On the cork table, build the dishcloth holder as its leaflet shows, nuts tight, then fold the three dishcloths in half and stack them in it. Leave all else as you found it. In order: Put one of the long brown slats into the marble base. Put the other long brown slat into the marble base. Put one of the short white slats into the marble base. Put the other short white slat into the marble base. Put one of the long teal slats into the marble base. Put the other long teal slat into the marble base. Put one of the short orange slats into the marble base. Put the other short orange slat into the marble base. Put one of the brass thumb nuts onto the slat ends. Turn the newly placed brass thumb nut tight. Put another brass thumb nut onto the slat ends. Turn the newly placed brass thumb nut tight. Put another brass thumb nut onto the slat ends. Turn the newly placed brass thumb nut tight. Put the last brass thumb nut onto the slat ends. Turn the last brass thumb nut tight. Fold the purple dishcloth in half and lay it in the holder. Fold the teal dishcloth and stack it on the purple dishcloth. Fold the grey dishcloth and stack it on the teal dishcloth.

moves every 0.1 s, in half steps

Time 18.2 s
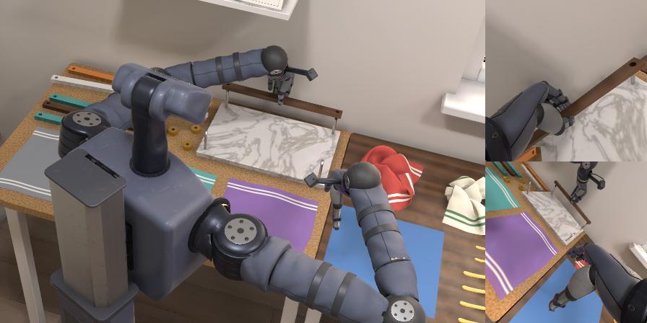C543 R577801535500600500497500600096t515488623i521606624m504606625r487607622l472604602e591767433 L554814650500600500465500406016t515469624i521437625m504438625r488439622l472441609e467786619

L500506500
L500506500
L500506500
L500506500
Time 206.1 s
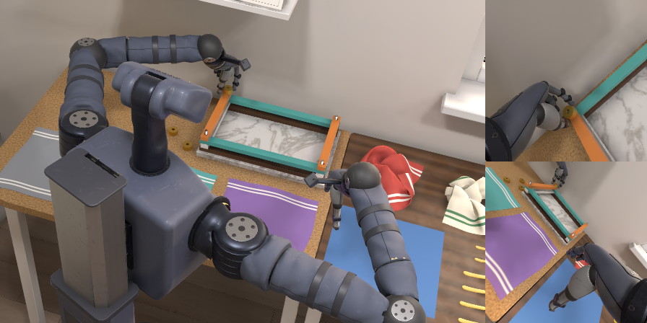C543 R577801535500600500497500600096t515488623i521606624m504606625r487607622l472604602e591766433 L515817662500600500455500411011t502471625i527435627m507456570r490460563l479460557e423772628

Lt515507500i486494500
Lt511501499i490500499
Lt507491498i496509498
Lt506483497i501517496
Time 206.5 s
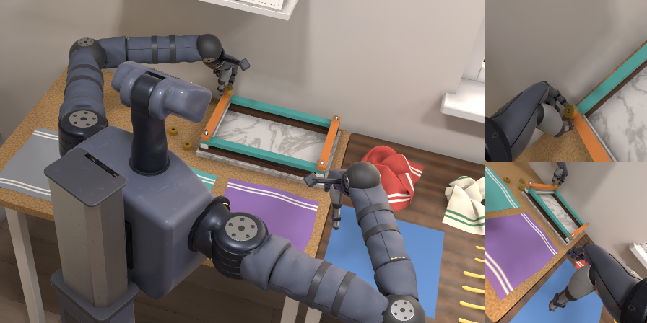C543 R577801535500600500497500600096t515488623i521606624m504606625r487607622l472604602e591766433 L514817662500600500455500411013t511474624i515435626m507456570r490460563l479460557e423772628

Lt505480496i502518495
Lt500484496i503518495
hold
Lt499484496i504518495
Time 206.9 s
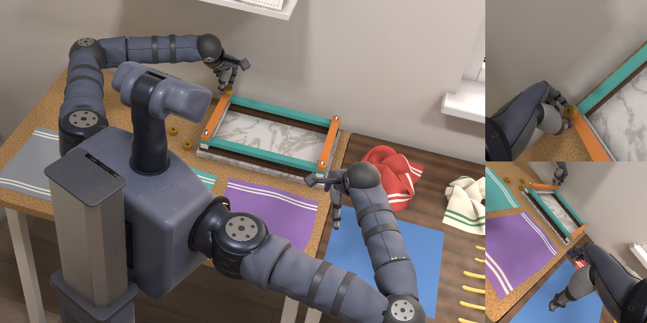C543 R577801535500600500497500600096t515488623i521606624m504606625r487607622l472604602e591766433 L514817662500600500455500411009t510470624i516436626m507456570r490460563l479460557e423772628

Lt500483496i504518494
Lt501482496i504518494
Lt502482497i503519494
Lt504482497i502519494
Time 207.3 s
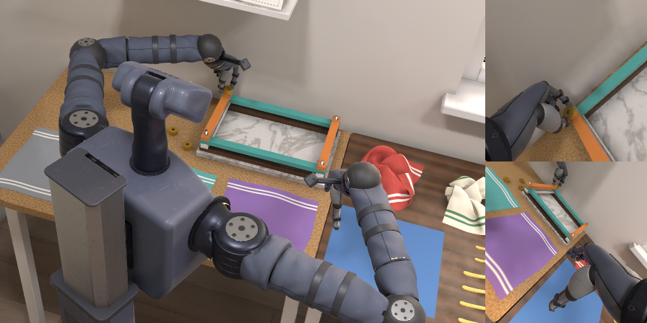C543 R577801535500600500497500600096t515488623i521606624m504606625r487607622l472604602e591766433 L515817662500600500455500411004t503466624i523438626m507456570r490460563l479460557e423772628

Lt505483498
Li498519494
Lt498503501i504502500
Lt496506501i504499500
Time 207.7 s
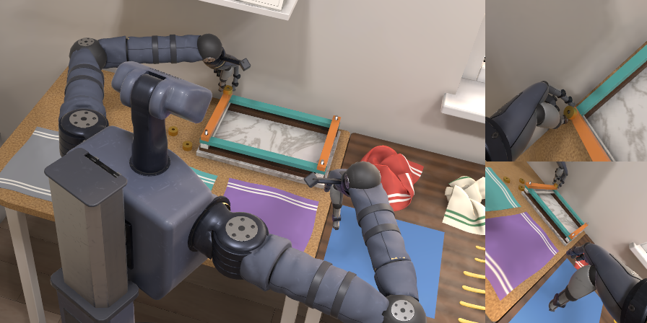C543 R577801535500600500497500600096t515488623i521606624m504606625r487607622l472604602e591766433 L515817662500600500455501411000t500463624i530440626m507456570r490460563l479460557e423772628

Lt498508501i502498500
Lt503509500i496495499
Lt511509500i490493500
Lt515508500i486493500
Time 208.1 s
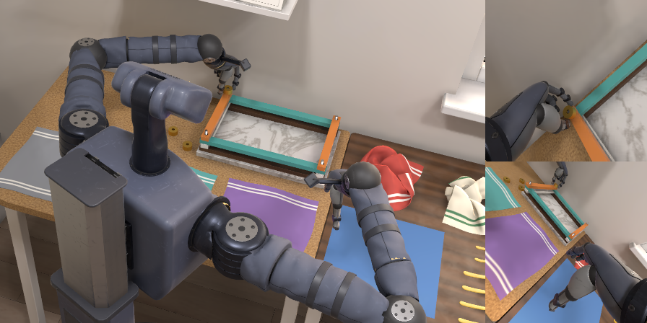C543 R577801535500600500497500600096t515488623i521606624m504606625r487607622l472604602e591766433 L515817662500600500455500411013t505473625i525434626m507456570r490460563l479460557e423772628

Lt513504500i488497500
Lt508495499i494505499
Lt504486497i499514497
Lt502481496i502519496
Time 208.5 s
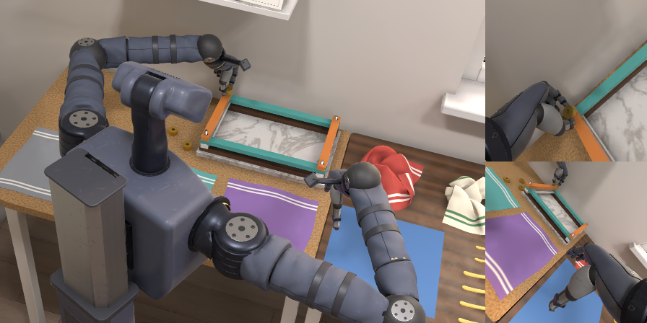C543 R577801535500600500497500600096t515488623i521606624m504606625r487607622l472604602e591766433 L515817662500600500455500411012t515473624i515435626m507456570r490460563l479460557e423772628

Lt498483496i503518495
Lt498483496i503518495
Lt498482495i504518494
Lt499482496
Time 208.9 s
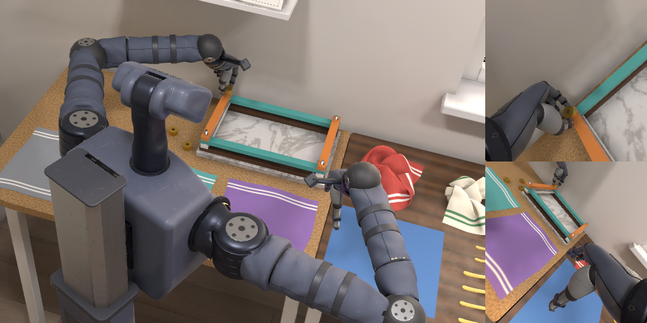C543 R577801535500600500497500600096t515488623i521606624m504606625r487607622l472604602e591766433 L515817662500600500455500411010t510471624i518436626m507456570r490460563l479460557e423772628

Lt500481496i504519494
Lt501481496
Lt502481497i501519494
Lt504481497i499519494
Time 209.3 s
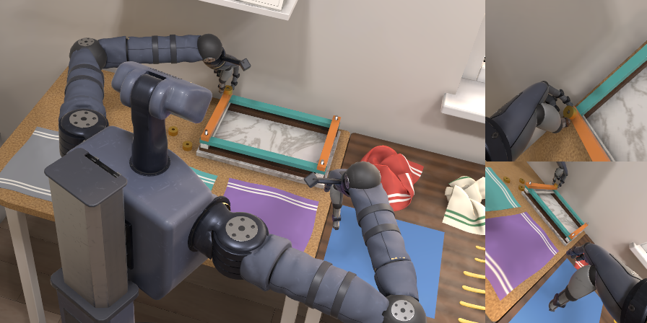C543 R577801535500600500497500600096t515488623i521606624m504606625r487607622l472604602e591766433 L515817662500600500455500411004t503466624i525438626m507456570r490460563l479460557e423772628

Li498519494
Lt498500501i504503500
Lt496504501i504500500
Lt497505501
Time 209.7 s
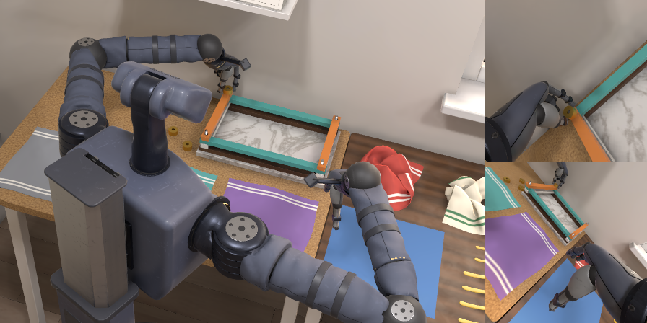C543 R577801535500600500497500600096t515488623i521606624m504606625r487607622l472604602e591766433 L515817662500600500455500411004t499467625i531440627m507456570r490460563l479460557e423772628

Lt501506500i499496499
Lt508507500i493494500
Lt514508500i487493500
Lt514506500i486495500
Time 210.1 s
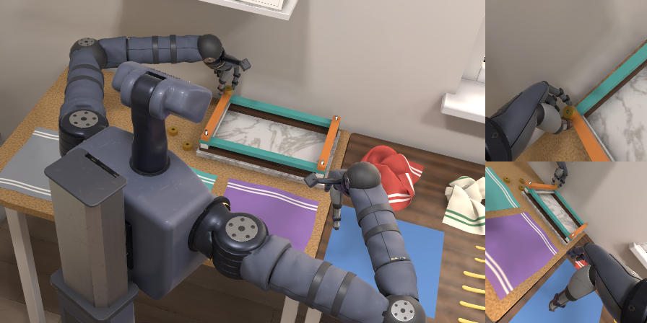C543 R577801535500600500497500600096t515488623i521606624m504606625r487607622l472604602e591766433 L515817662500600500455500411015t508474625i522433626m507456570r490460563l479460557e423772628

L500500500t510499499i491502499
Lt507490498i497511498
Lt506482496i501518496
Lt502481496i503518495
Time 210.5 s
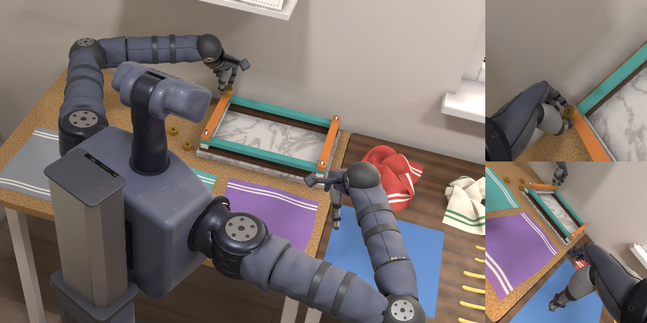C543 R577801535500600500497500600096t515488623i521606624m504606625r487607622l472604602e591766433 L514817662500600500455500411009t511471624i515437626m507456570r490460563l479460557e423772628

hold
hold
Lt501484496i504517494
Lt501483496
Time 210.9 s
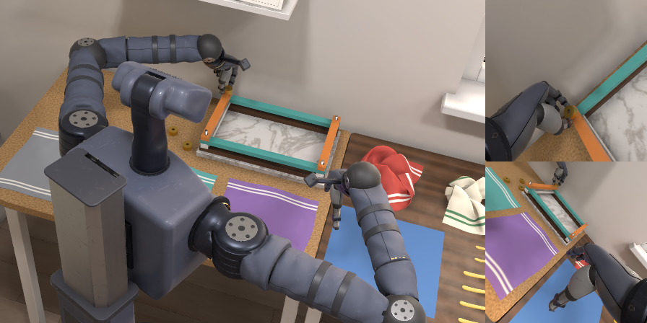C543 R577801535500600500497500600096t515488623i521606624m504606625r487607622l472604602e591766433 L514817662500600500455500411008t508469624i518437626m507456570r490460563l479460557e423772628

Li504518494
Lt503482497
Li501519495
Lt505483498
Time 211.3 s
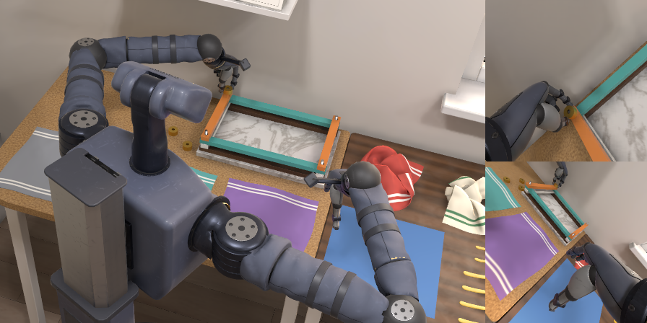C543 R577801535500600500497500600096t515488623i521606624m504606625r487607622l472604602e591766433 L514817662500600500455501411002t503464624i525439627m507456570r490460563l479460557e423772628

Lt498500501i505504500
Lt497503501i505502499
Lt496505501i505500499
Lt499506500i501498499
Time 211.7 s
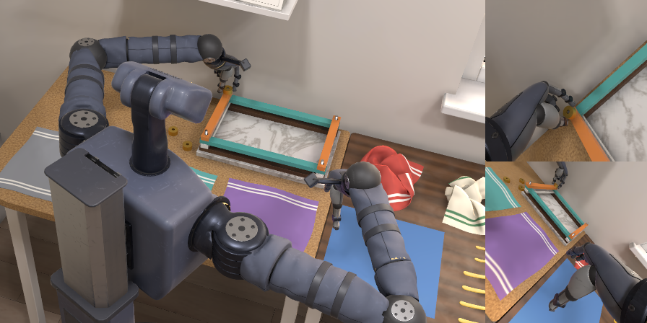C543 R577801535500600500497500600096t515488623i521606624m504606625r487607622l472604602e591766433 L515817662500600500455500411005t498467625i531440626m507456570r490460563l479460557e423772628

Lt505507500i495495500
Lt512508500i489493500
Lt515507500i486494500
Lt511502500i489498500
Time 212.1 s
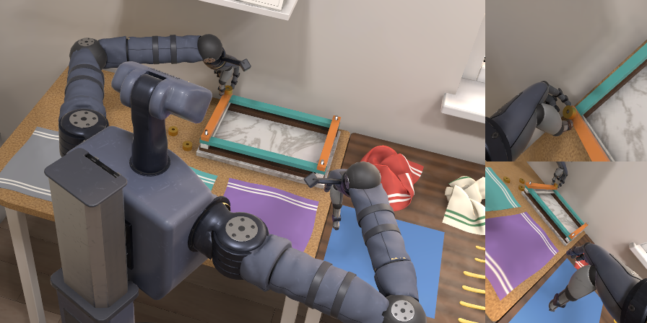C543 R577801535500600500497500600096t515488623i521606624m504606625r487607622l472604602e591766433 L515817662500600500455500411016t509475625i519432626m507456570r490460563l479460557e423772628

Lt507494499i495507499
Lt507485497i500516496
Lt506481496i502519495
Lt502483496
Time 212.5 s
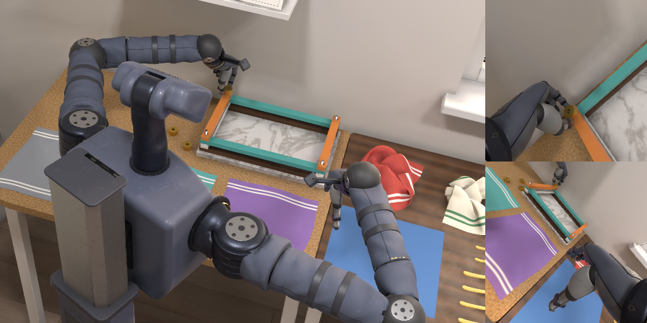C543 R577801535500600500497500600096t515488623i521606624m504606625r487607622l472604602e591766433 L514817662500600500455500411009t510470624i515437626m507456570r490460563l479460557e423772628

Lt502485496i503516495
Lt502485497i504516495
Lt502484497i505517495
Lt502483497
